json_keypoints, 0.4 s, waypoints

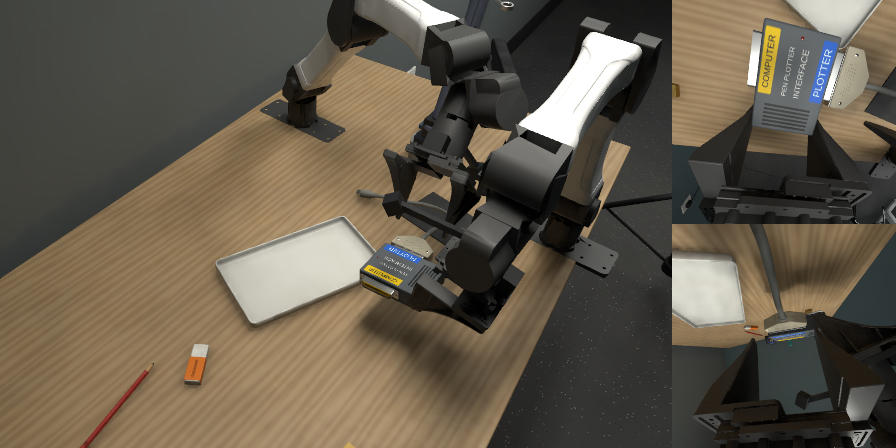R 328 153 142, 72 7 -69, -3 100 6, 75. L 413 213 115, 1 -22 -98, -100 -3 0, 70. Camera 946 428 724, -61 -43 -67, -60 80 4
{"right": {"points": [241.1, 144.6, 224.1, 329.4, 105.3, 138.6, 326.3, 200.1, 144.7]}, "left": {"points": [412.3, 239.8, 232.3, 368.4, 212.0, 115.3, 457.9, 214.9, 115.2]}}

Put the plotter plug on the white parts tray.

{"right": {"points": [268.7, 148.8, 192.5, 358.3, 110.7, 107.7, 354.9, 205.4, 114.8]}, "left": {"points": [412.5, 239.9, 232.2, 373.4, 212.3, 115.1, 453.0, 214.8, 115.1]}}
